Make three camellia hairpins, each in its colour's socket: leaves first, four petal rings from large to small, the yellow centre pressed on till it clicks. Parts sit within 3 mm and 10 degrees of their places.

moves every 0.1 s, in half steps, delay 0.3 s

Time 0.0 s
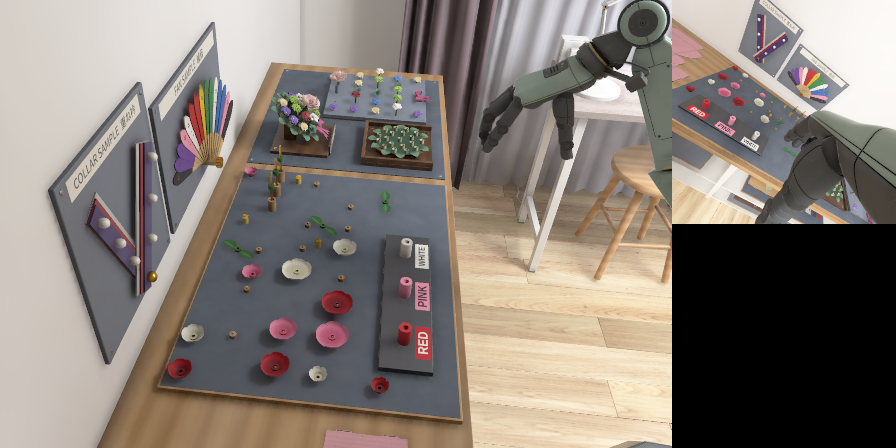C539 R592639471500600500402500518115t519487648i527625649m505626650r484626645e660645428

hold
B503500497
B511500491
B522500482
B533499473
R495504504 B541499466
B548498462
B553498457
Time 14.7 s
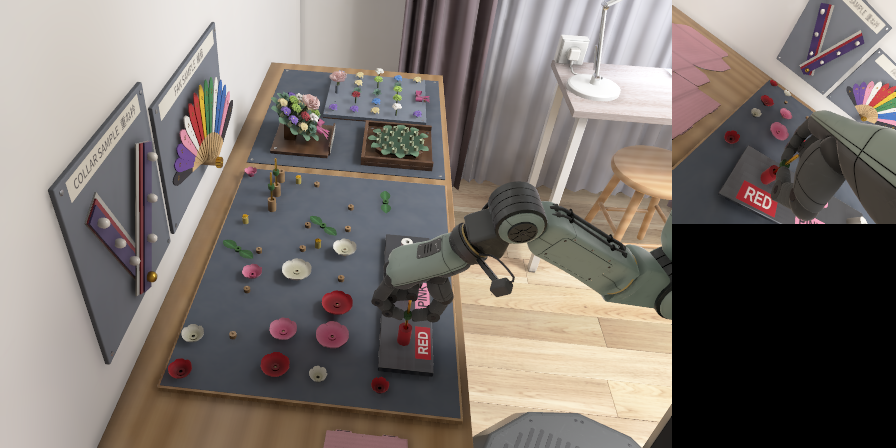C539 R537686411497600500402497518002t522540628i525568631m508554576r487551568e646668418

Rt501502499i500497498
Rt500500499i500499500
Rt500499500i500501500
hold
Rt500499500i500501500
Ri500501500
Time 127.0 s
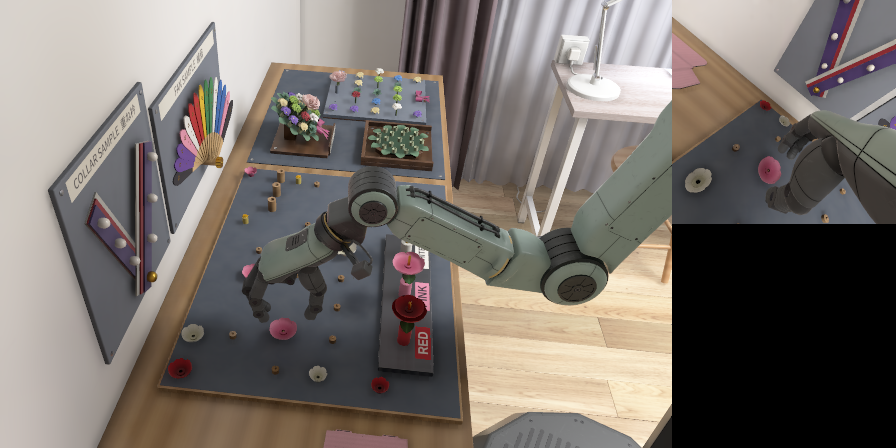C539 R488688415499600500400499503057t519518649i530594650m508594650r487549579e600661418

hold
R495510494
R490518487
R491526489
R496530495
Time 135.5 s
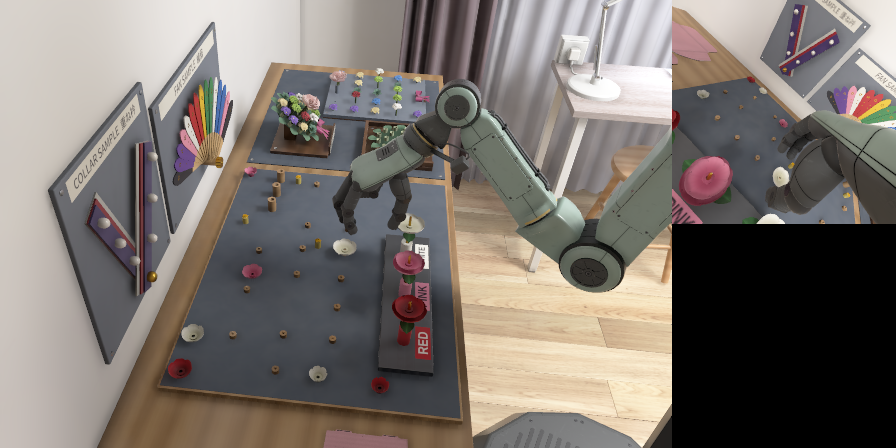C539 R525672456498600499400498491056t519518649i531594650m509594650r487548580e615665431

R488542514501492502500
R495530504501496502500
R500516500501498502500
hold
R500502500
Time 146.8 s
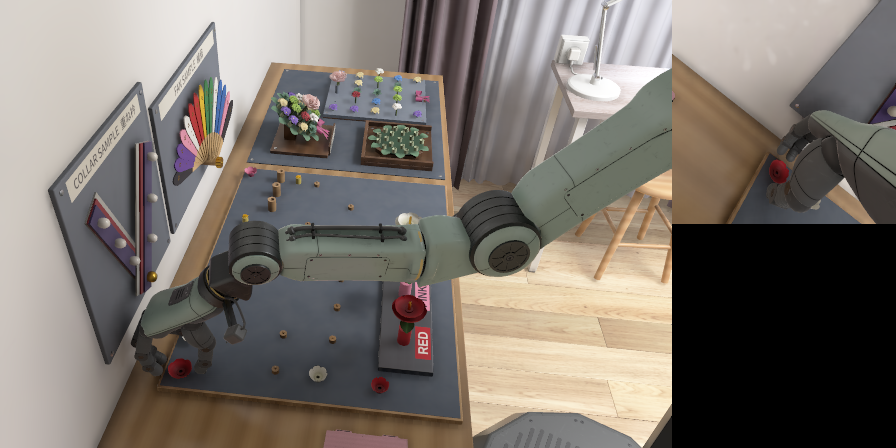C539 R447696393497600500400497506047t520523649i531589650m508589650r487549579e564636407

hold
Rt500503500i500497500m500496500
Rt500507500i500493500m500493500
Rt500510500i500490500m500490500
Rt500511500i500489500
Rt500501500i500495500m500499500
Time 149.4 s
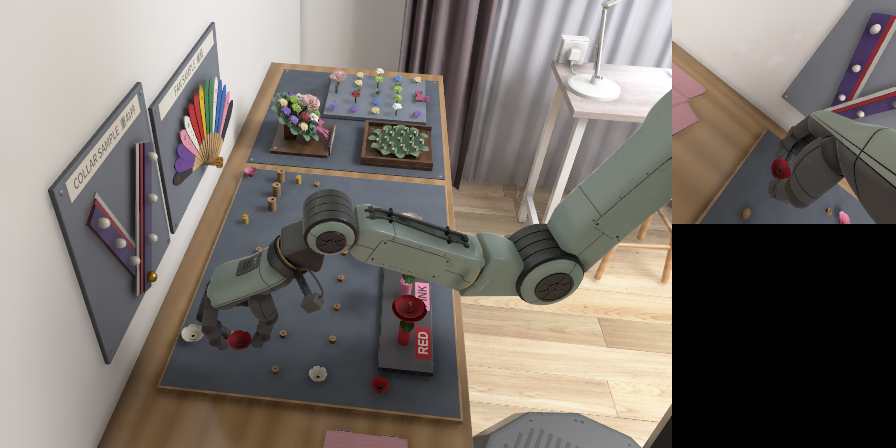C539 R473683398496600500400496506032t520529649i531580650m508581650r487551569e585654411

R595470518i499497499
R595470518
R592470517500498497500i499497500
R592470517
R593472516
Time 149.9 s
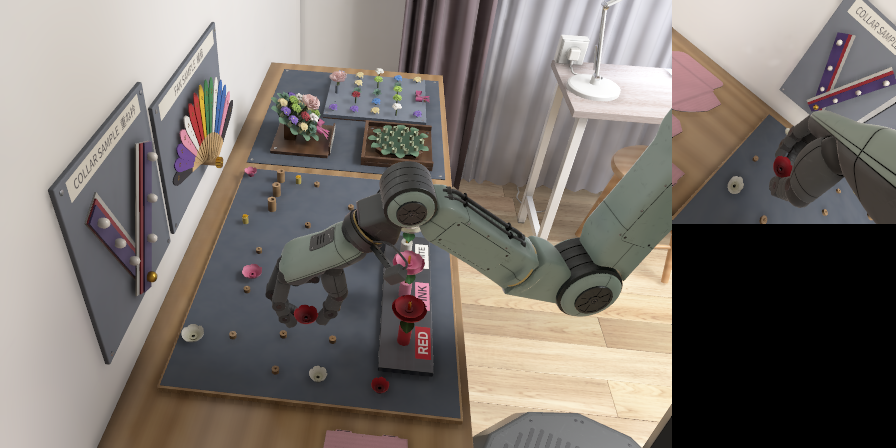C539 R499674403496600500400496505027t520532648i531579649m508578649r487551569e604662413

R592472517
R586472517
R575476515
R560482512
R542488508500498497500
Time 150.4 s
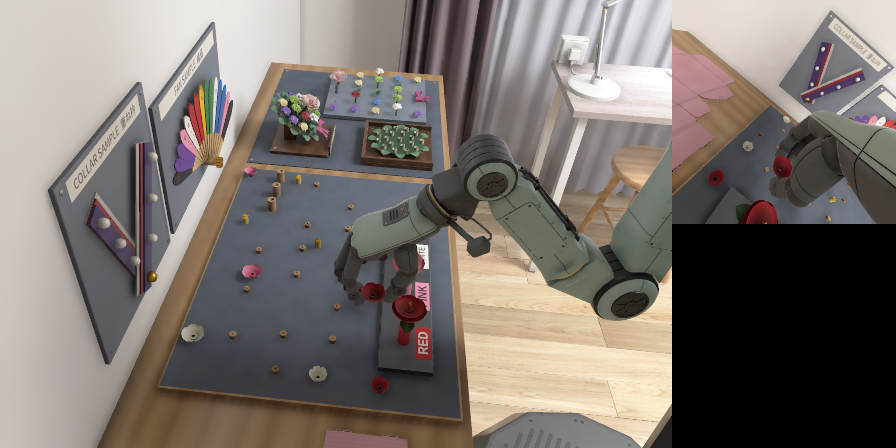C539 R522667407496600500400496504027t520532648i530579650m508578649r487551569e620667416

R524492504
R511496501
hold
hold
R500500500
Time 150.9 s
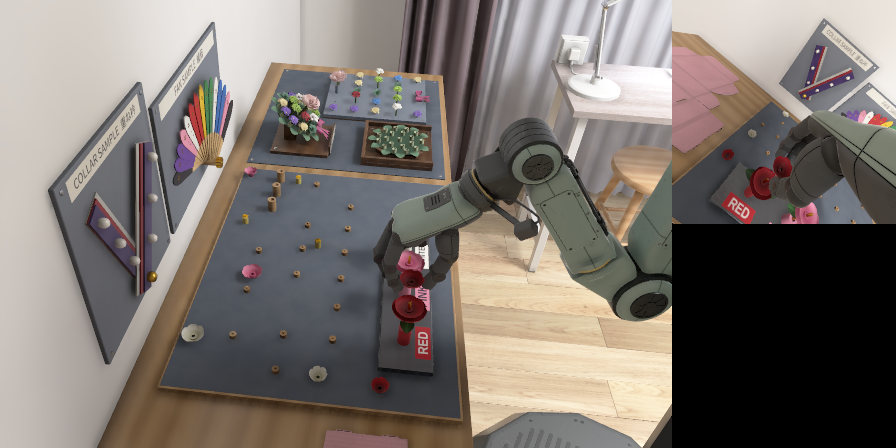C539 R537662410496600500400496503027t520532648i530579650m508578649r487551569e629668417

hold
Rt499505499i500498499m500498500
hold
hold
R503512498
R506524498
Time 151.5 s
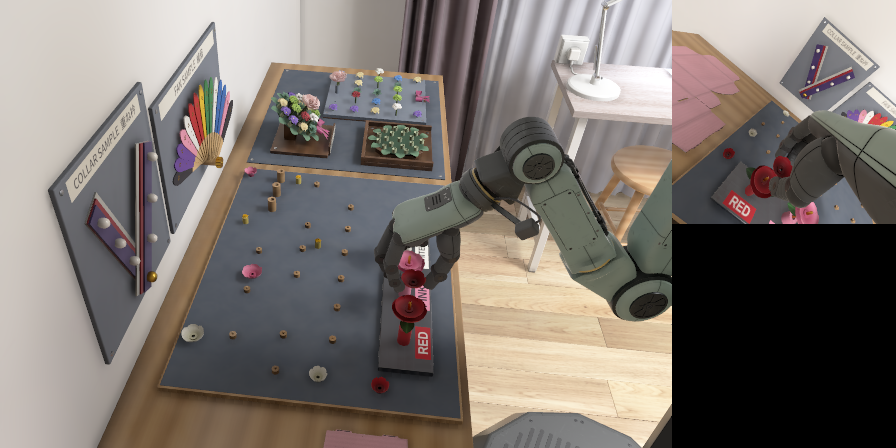C539 R538662410497600500400497503027t520532648i530579650m508578649r487551569e629668417

R506534498
R502538499
R498530501
R497518502
R497510502
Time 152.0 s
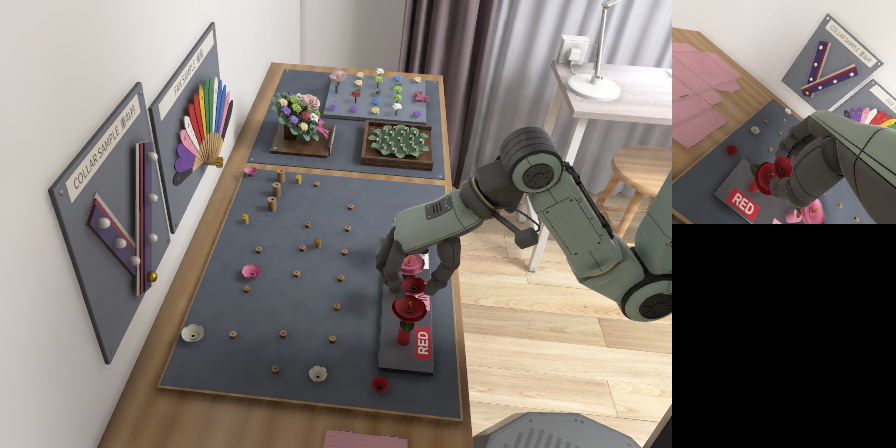C539 R539667409497600500400497503027t519532648i531579649m508579650r487551569e634668417

R498508501
R500508500
R502506499
hold
hold
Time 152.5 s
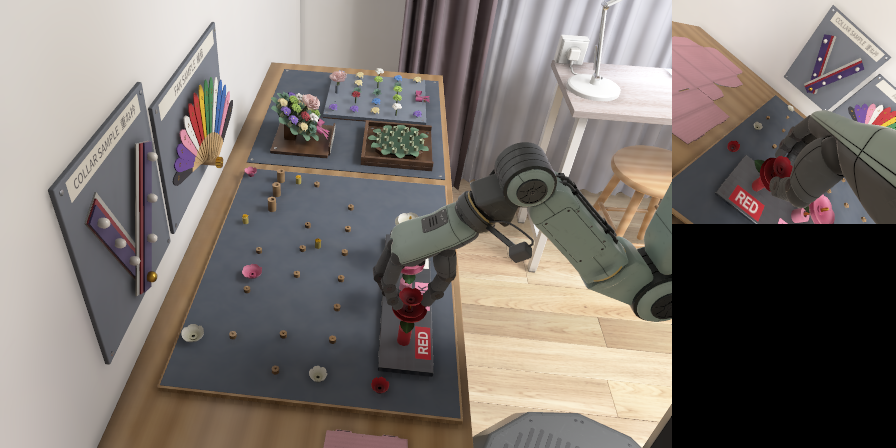C539 R538672409497600500400497503027t519532648i531579649m508579650r487551569e638668417

hold
Rt501502500i500499500m500499500
Rt501500500i500499500m500499500
Rt500499500i500501500m500501500
hold
Rt500499500i500502500m500502500
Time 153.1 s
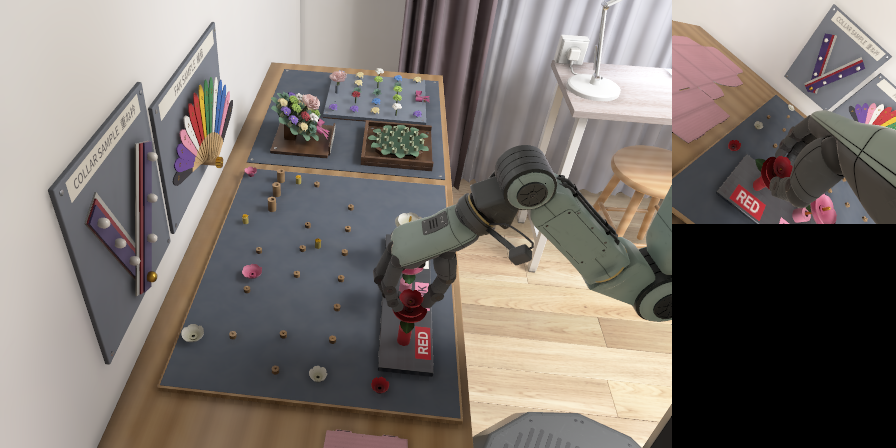C539 R538673409497600500400497503027t519532648i531579650m508579650r487551569e638668417

Rt500499500m500502500
Rt500495500i500505500m500506500r500500501
Rt500492500i500508500m500510500r500498505
Rm500507500r500498507
Rt500497500r500499507
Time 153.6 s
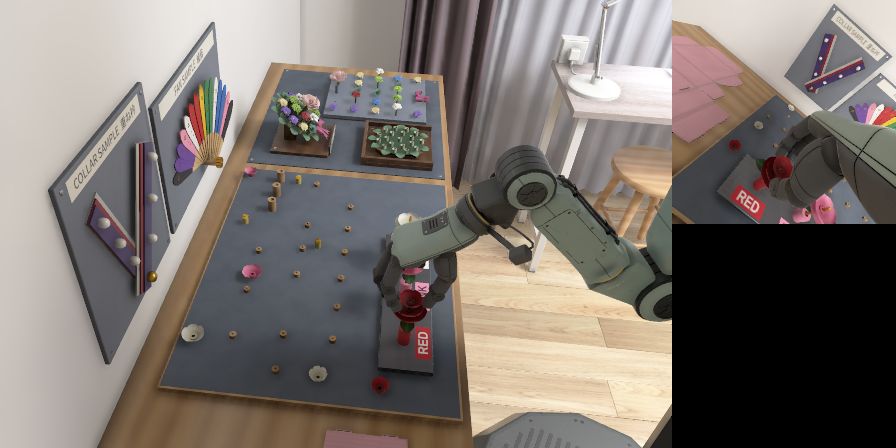C539 R538673409497600500400497503031t519531648i531581650m508581650r487551569e638668417

Rr500500505
Rr500500503
Rr500500502
hold
R497490502
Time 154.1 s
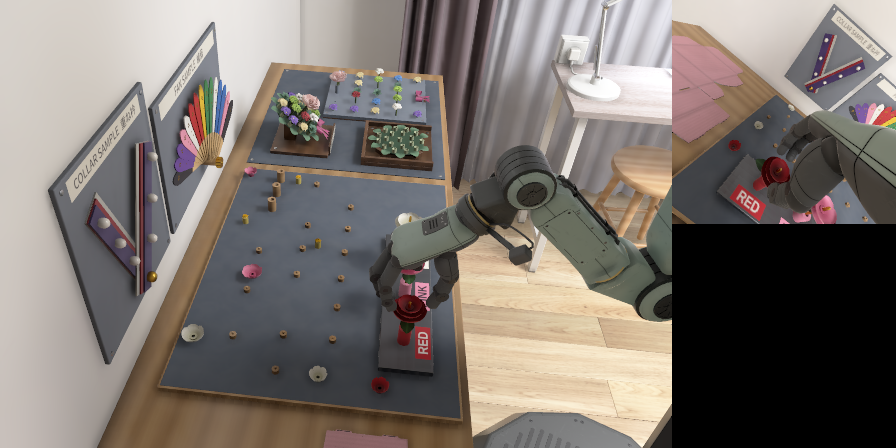C539 R538673409497600500400497503046t519523648i531589650m508589650r487549577e638668417

R489470509500502500500
R466468521
R435482540500504500500
R415502553
R410516557500504500500
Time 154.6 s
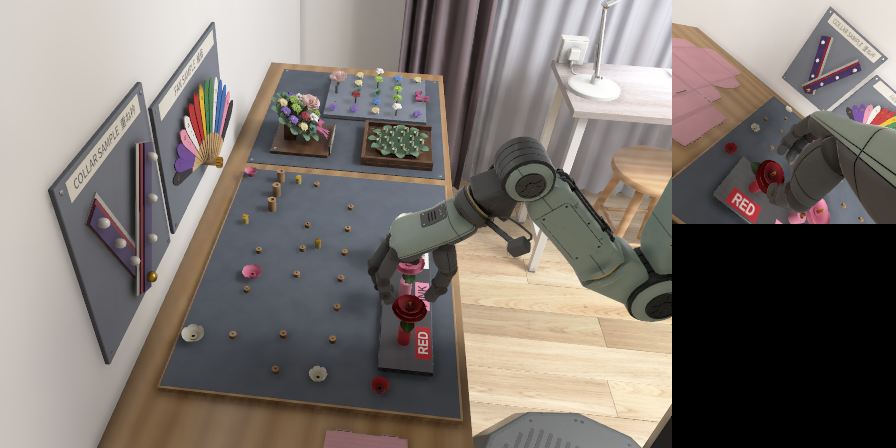C539 R536668411497600500400497504046t519523648i531589650m508589650r487549579e635668417

R412522556
R412524556501504502500
R412528556501506502500
R412530556
R412528556500504503500
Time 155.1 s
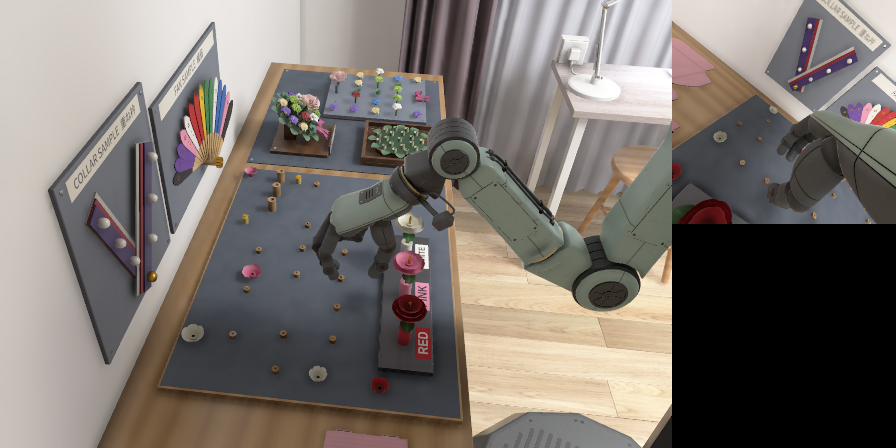C539 R513671425498600500400498507046t519523648i531589650m508589650r487549579e615666419

R412528556500506503500
R415530553
R416534552502504503500
R426534548502504503500
R439534539502504503500
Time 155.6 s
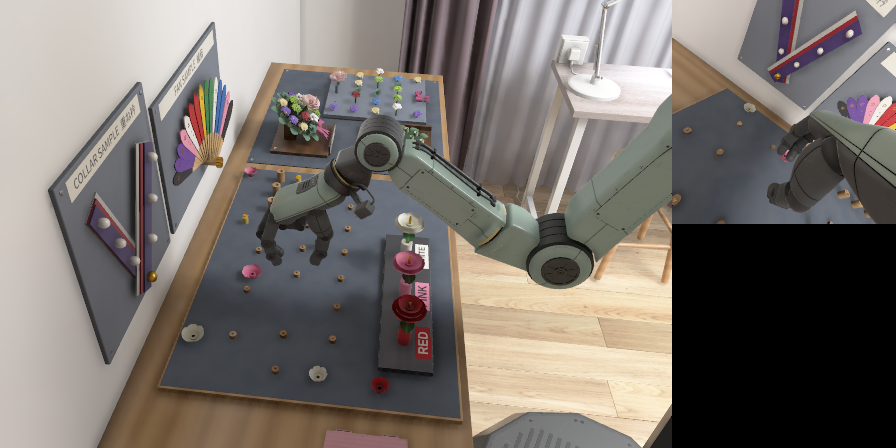C539 R488679441499600499401499512046t519523648i531589650m508589650r487549579e598660426

R457532526
R475526514500502503500
R491518505
R498508501
hold
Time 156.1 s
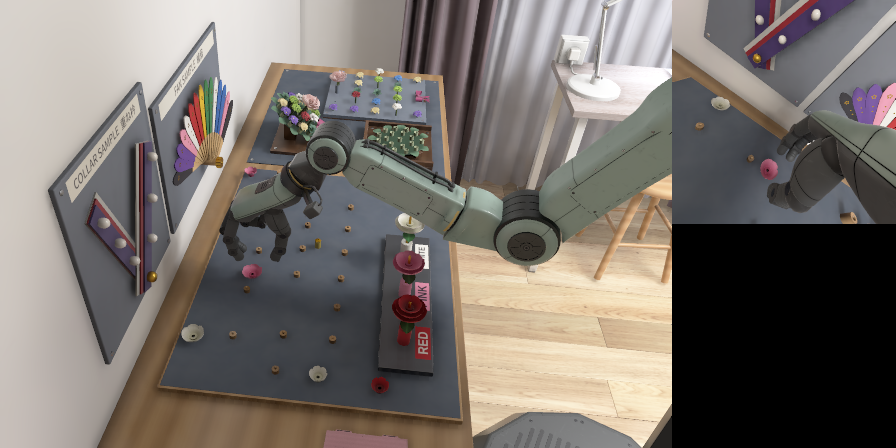C539 R472688451498600500401498514046t519523648i531589650m508589650r487549579e585652431

hold
hold
hold
R494510492
R489518486
R491524489
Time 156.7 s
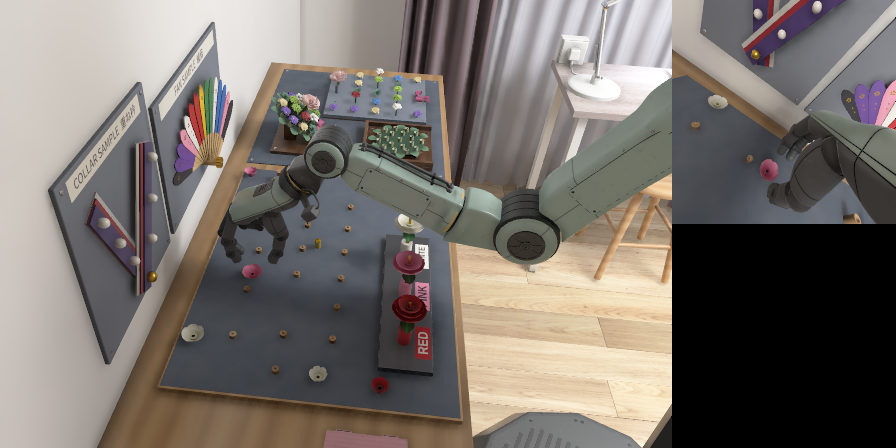C539 R471689452497600500401497515046t519523648i531589650m508589650r487549579e584652431

R495528494
R499526498
R500516500
R500508500
hold
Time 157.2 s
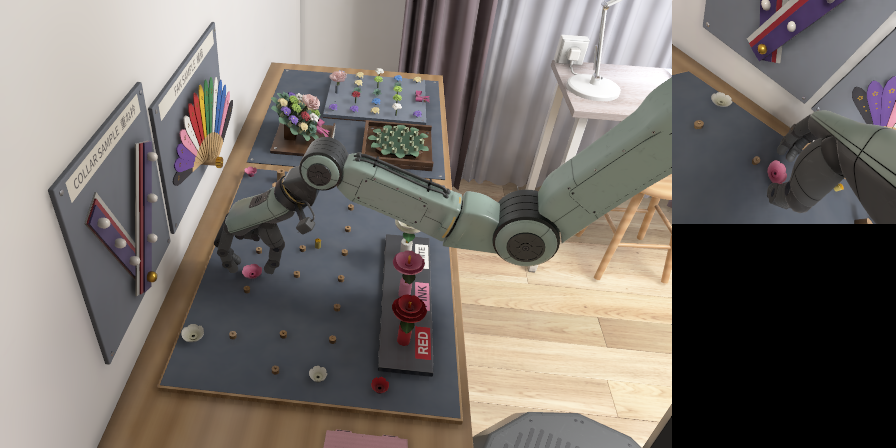C539 R469695450497600500401497515046t519523648i531589650m508589650r487549579e584652430

hold
hold
Rt500503500i500497500m500496500
Rt500506500i500494500m500493500
Rt500509500i500491500m500490500
Rt500510500i500490500
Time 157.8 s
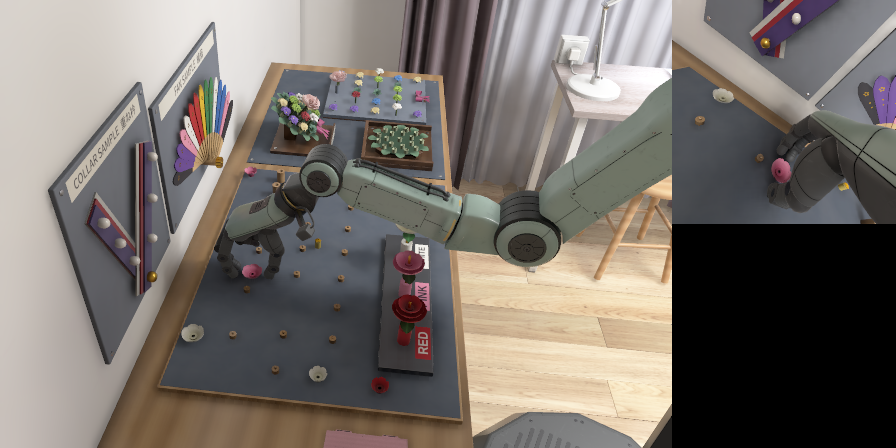C539 R469697450497600500401497515046t519524648i531589650m508589650r487549579e584652430

Rt500501500i500496500m500499499
Ri499500500m500498499
Rt501505498i499499499m500496498r500500498
Rt501507498r500500496
Rt501507499i500498499
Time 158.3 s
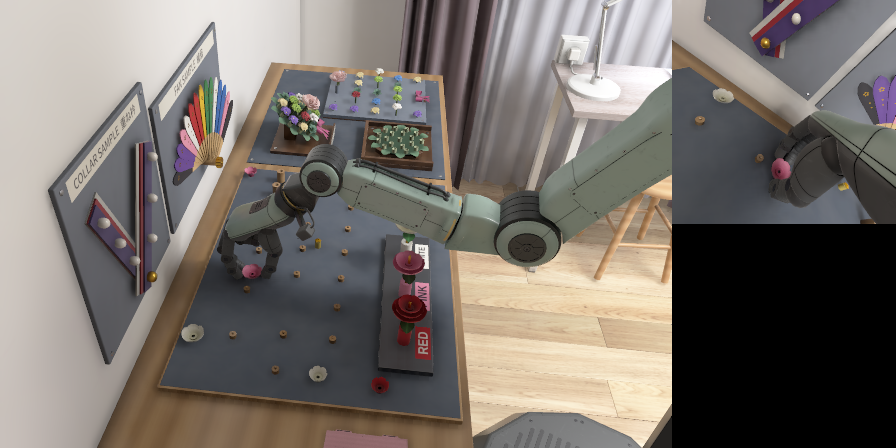C539 R469697450497600500401497515033t519529649i531580650m508582650r487549579e584652430

Rr500500497
Rr500500497
Rt500506499r500500497
Rr500501497
R506490501r500501497
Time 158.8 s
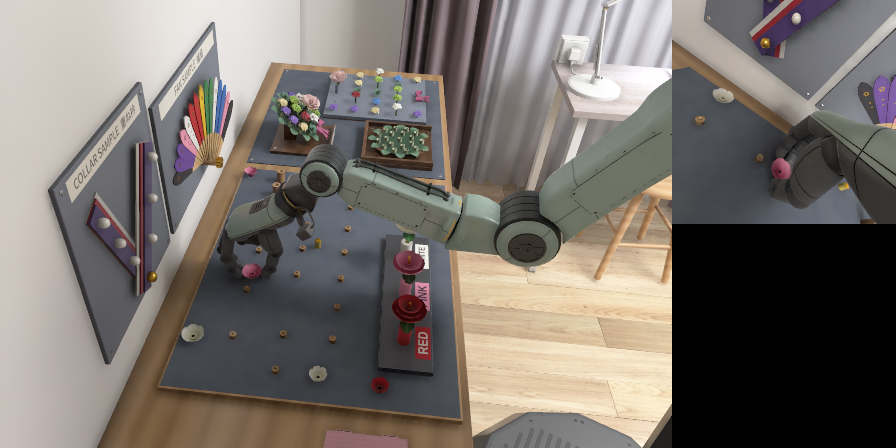C539 R469697450497600500401497515032t520530648i531580649m509581650r487549575e584652430

R516472498
R538460493m499496500r500501498
R566456487
R585454485
R592456485
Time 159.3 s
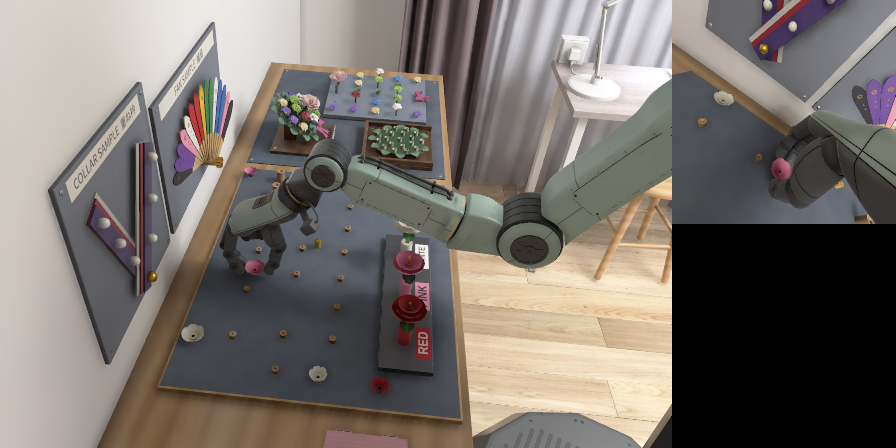C539 R472693449497600500401497515032t520530648i531580649m509581650r487550570e586653430

R593460483
R593460483500500497500
R593460483
R595462482
R595462482
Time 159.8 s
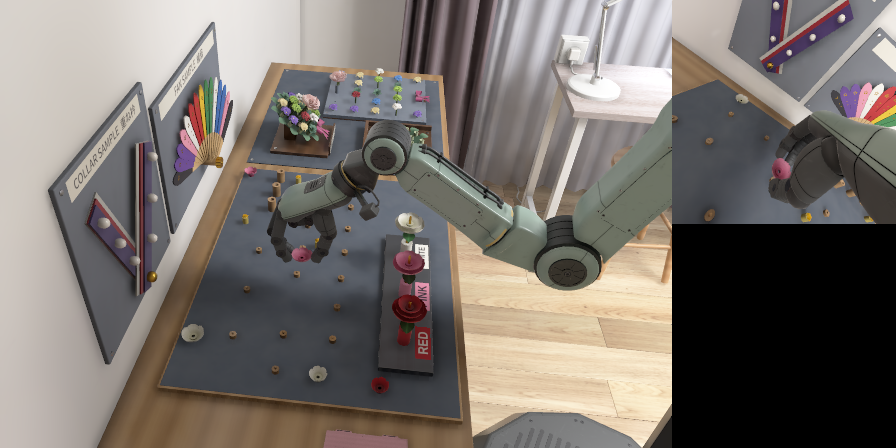C539 R496681445496600500401496515032t520530648i531580649m508581651r487551569e602661426

R595460485
R592462485
R589464484
R580468486t499506499i500498500
R564474488
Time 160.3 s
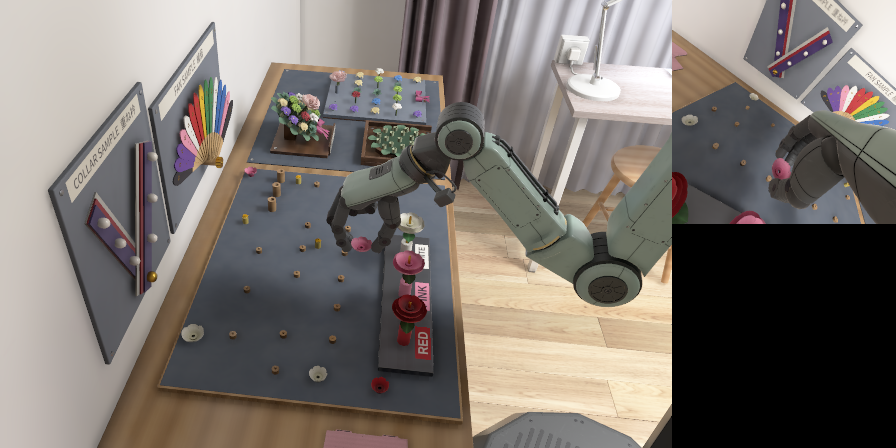C539 R522670441496600500401496515032t520530648i531580649m508581651r487551569e618666423

R545482493
R528488496
R513494497
R506498498
hold
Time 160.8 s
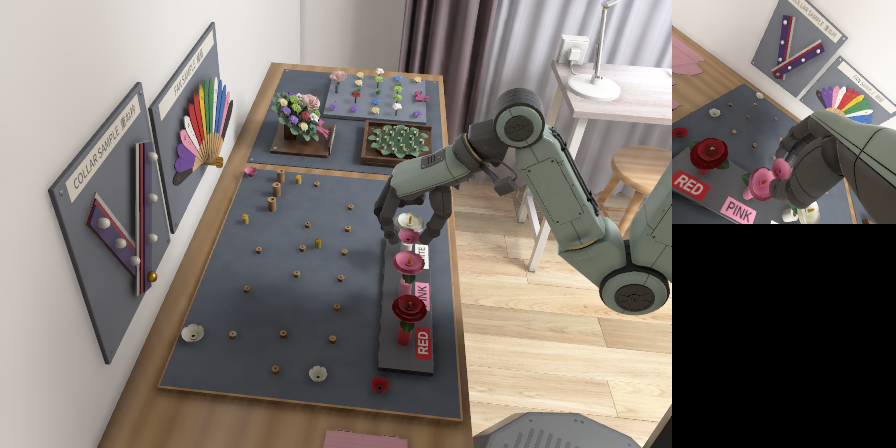C539 R539662437496600500401496515032t519530648i531580650m508581651r487551569e629668420

hold
hold
hold
R500510497
R499520493
R501528494
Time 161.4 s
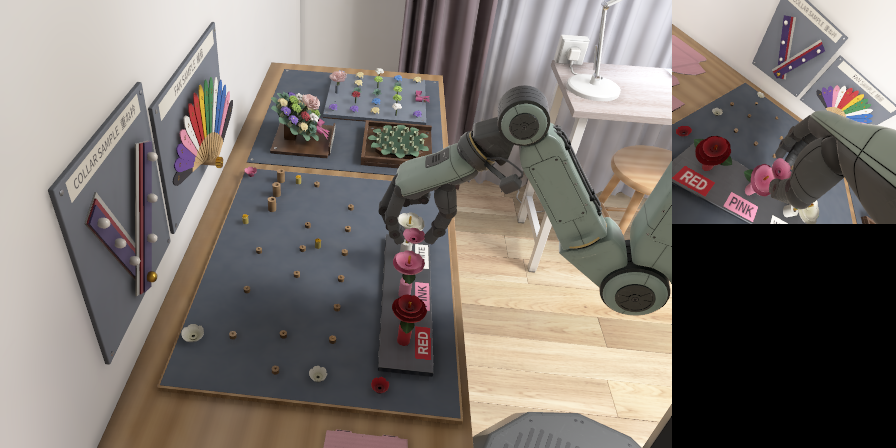C539 R541662437497600500401497515032t519530648i531580650m508581651r487551569e629668420

R500532497
R498526501
R497516502
R497510502
R497510502
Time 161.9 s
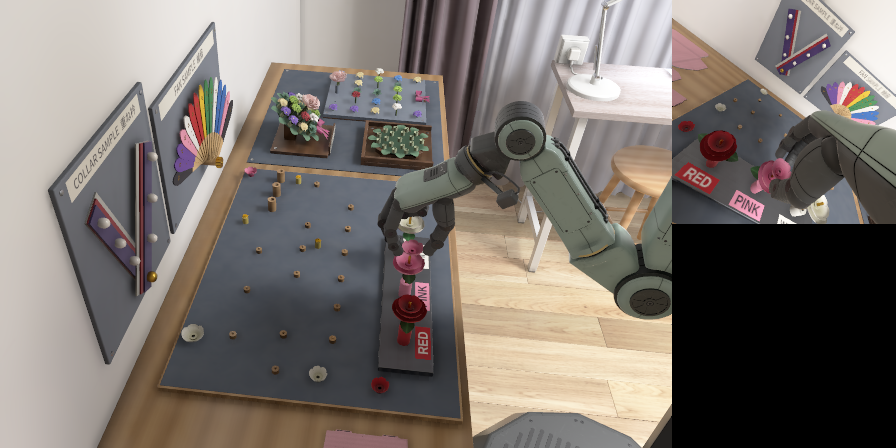C539 R541668436497600500401497515032t519530648i531580650m508581651r487551569e634668418

R500512500
R502514499
hold
hold
R500500500
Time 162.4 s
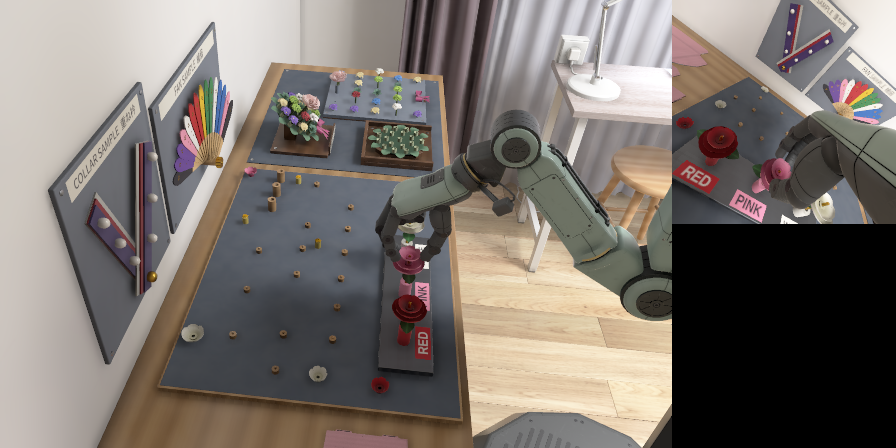C539 R540672436497600500401497515032t519530648i531580650m508581651r487551569e637668417

hold
Rt500504499m500497499
Rt500501500i500499500m500499500
Rt500499500i500501500m500501500
hold
Rt500499500i500502500m500501500
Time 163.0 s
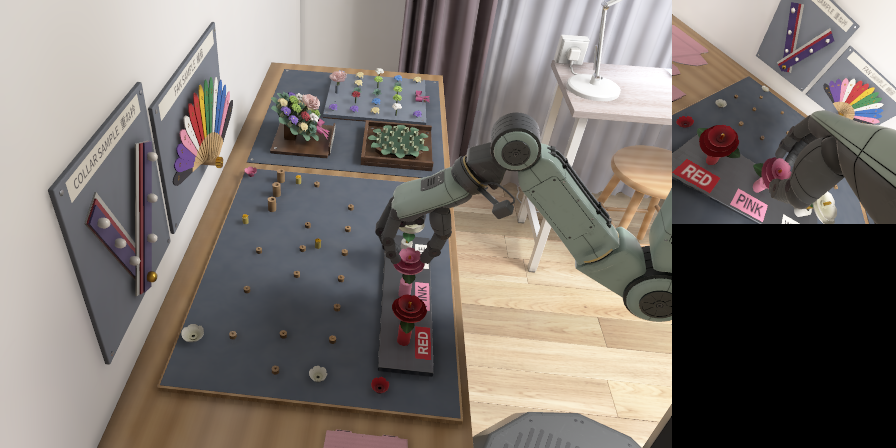C539 R540672436497600500401497515032t519529648i531580650m508581651r487551569e638668417

Rm500501500
Rt500497500i500503500m500503500
Rt500494500i500507500m500508500r500499503
Rm500507499r500499506
Rt501498500m500504499r500498507
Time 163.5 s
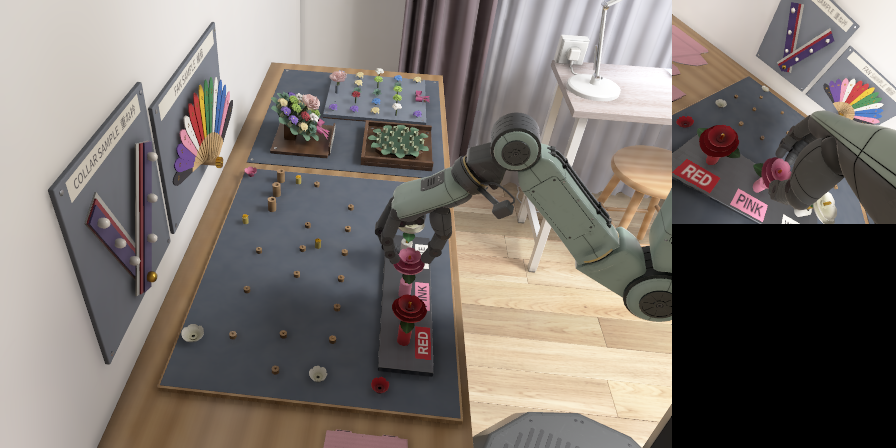C539 R540673436497600500401497515036t519528649i531582650m508583651r487551569e638668417

Rr500499506
Rr500499504
R500498500
R496480498500504500500
R486466495500508500500r500500501
